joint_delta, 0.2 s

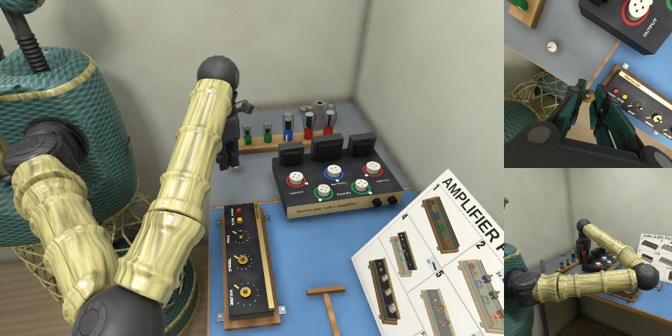R joints 95 61 111 131 -69 -103 -121, 508 -216 167, -2 8 -100, 26 -96 -8, 18. Torso joints 507. Base. Camera 526 -875 685, 5 76 -64, 99 -11 -5

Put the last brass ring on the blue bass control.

R506574485490500490396491 B500500500
